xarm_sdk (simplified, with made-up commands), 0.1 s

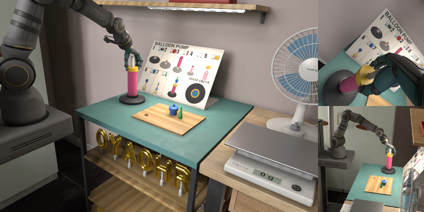R 546 -54 1048, -1 1 -100, 99 -13 -1, 48, tips 12 9 105, 18 69 105, 3 69 105. Base. Camera -267 -778 1300, 76 53 -38, 58 -81 5
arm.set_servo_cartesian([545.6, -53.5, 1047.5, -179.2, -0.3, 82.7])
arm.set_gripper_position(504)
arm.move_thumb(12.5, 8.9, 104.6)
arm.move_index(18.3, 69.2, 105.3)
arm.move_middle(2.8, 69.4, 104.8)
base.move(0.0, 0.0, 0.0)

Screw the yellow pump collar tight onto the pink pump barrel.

arm.set_servo_cartesian([546.6, -55.9, 1046.4, -179.2, 0.3, 55.7])
arm.set_gripper_position(347)
arm.move_thumb(13.7, 30.8, 101.4)
arm.move_index(17.2, 55.1, 104.2)
arm.move_middle(3.2, 61.5, 103.8)
base.move(-0.1, -0.2, 0.0)
